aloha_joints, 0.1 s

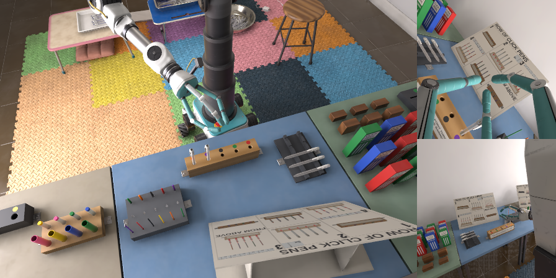R joints -40 26 -6 122 -51 -2 142, 442 -212 955, 94 27 -21, 32 -91 25, 21, tips 0 -17 199, 15 8 199, -14 8 200. Torso joints 447. Camera 827 -406 1556, -50 20 -84, 43 90 -4
[-0.691, 0.450, -0.099, 2.136, -0.883, -0.041, 2.477, 0.12, 0.000, -0.017, 0.199, 0.015, 0.008, 0.199, -0.014, 0.008, 0.200, 0.447]

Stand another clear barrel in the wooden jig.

[-0.474, 0.780, -0.456, 2.234, -0.709, -0.479, 2.356, 0.12, 0.000, -0.018, 0.199, 0.015, 0.008, 0.199, -0.015, 0.009, 0.200, 0.446]
